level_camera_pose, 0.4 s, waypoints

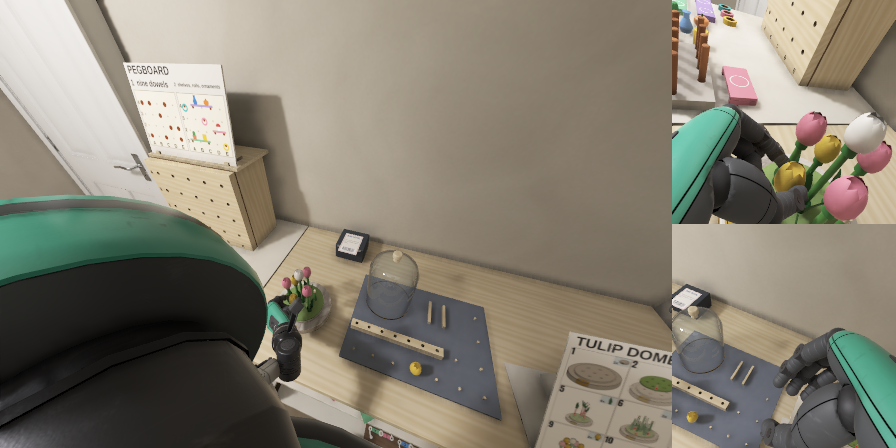R 400 237 117, -40 91 12, 29 0 96, 30, tips 15 24 125, 21 69 126, 4 70 125, -12 70 122, -28 72 109. L -133 604 394, 31 54 78, 93 2 -38, 8, tips 19 -31 124, 15 -65 125, 7 -45 63, -10 -43 56, -22 -42 52. Base. Head 42 38. Camera 717, 0 62 79, 100 0 0
R600559279460591512529500596030t500500500i500500500m500500500r500500500l500500500 L467651349531554578593502462008t500500500i500500500m500500500r500500500l500500500 B500500500 E500500

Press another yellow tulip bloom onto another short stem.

R600559280460591512529501596030m500499500 L466655348531555578593501462000t500470487i506529488m500500499l500500499
